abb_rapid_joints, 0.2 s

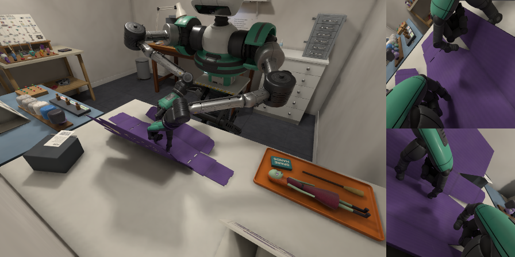R joints 107 21 -120 124 38 -91 127, 441 -33 808, 19 -5 -98, 95 -23 20, 34, tips 15 13 109, 15 81 111, 6 44 74, -10 40 66, -21 39 60. L joints 84 36 -85 80 106 -56 -62, 554 52 798, 12 -1 -99, 8 100 0, 40, tips 13 -11 125, 14 -88 126, 6 -44 73, -10 -40 64, -21 -39 58. Torso joints 197. Base. Camera 917 463 1272, -66 -47 -59, -60 80 3
T_ROB_R: MoveAbsJ [107.0,21.3,-119.9,123.9,37.7,-91.0,126.6], vmax, fine, tool0;
T_ROB_R: g_MoveTo 34.5;
T_ROB_R: Set_thumb [15.2,12.6,109.3];
T_ROB_R: Set_index [15.1,80.7,110.6];
T_ROB_R: Set_middle [6.2,43.6,74.4];
T_ROB_R: Set_ring [-9.8,40.1,66.2];
T_ROB_R: Set_little [-21.5,39.2,59.6];
T_ROB_L: MoveAbsJ [83.6,35.5,-85.1,80.4,105.9,-56.0,-62.5], vmax, fine, tool0;
T_ROB_L: g_MoveTo 40.2;
T_ROB_L: Set_thumb [13.5,-10.6,124.7];
T_ROB_L: Set_index [14.2,-87.8,126.0];
T_ROB_L: Set_middle [6.2,-43.9,73.2];
T_ROB_L: Set_ring [-9.9,-40.0,64.3];
T_ROB_L: Set_little [-21.4,-39.2,58.1];
Set_torso [196.6];
Set_base [0.0,0.0,0.0];

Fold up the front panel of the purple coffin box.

T_ROB_R: MoveAbsJ [110.3,26.6,-117.1,120.3,44.3,-79.5,114.0], vmax, fine, tool0;
T_ROB_R: g_MoveTo 34.2;
T_ROB_R: Set_thumb [15.3,13.2,109.1];
T_ROB_R: Set_index [14.9,81.4,110.2];
T_ROB_R: Set_middle [6.2,43.5,74.0];
T_ROB_R: Set_ring [-9.8,40.0,66.2];
T_ROB_R: Set_little [-21.3,39.5,59.0];
T_ROB_L: MoveAbsJ [81.9,34.7,-85.5,78.0,106.3,-55.6,-64.6], vmax, fine, tool0;
T_ROB_L: g_MoveTo 51.8;
T_ROB_L: Set_thumb [15.0,-1.2,124.7];
T_ROB_L: Set_index [14.7,-92.5,125.8];
T_ROB_L: Set_middle [6.2,-43.9,73.3];
T_ROB_L: Set_ring [-10.0,-40.0,64.5];
T_ROB_L: Set_little [-20.6,-39.4,58.2];
Set_base [-0.2,0.0,0.0];
